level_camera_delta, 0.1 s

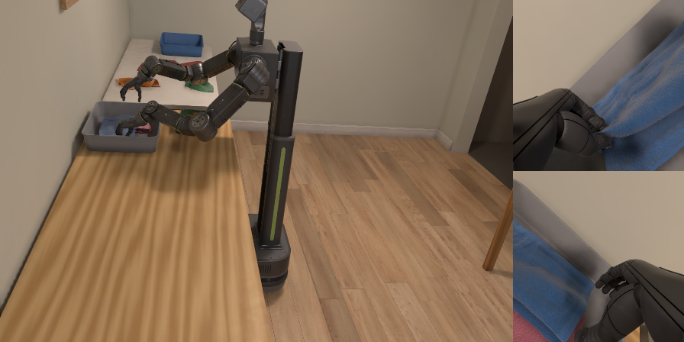R -529 822 2251, -4 100 -1, -99 -4 -12, 59, tips 13 3 104, 18 75 106, 4 75 105, -11 76 102, -24 77 91. L -516 920 2012, -28 96 -4, 95 28 12, 3, tips 13 -31 105, 18 -46 106, 5 -47 106, -11 -38 102, -23 -40 91. Base. Camera 964, 4 46 89, 100 -10 0

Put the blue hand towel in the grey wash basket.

R500500500500500500501t500500500i500500500m500499500r500500500l500500500 L503509497500500502497t504466481i497522490m499512494r500500500l500500500 B500500500
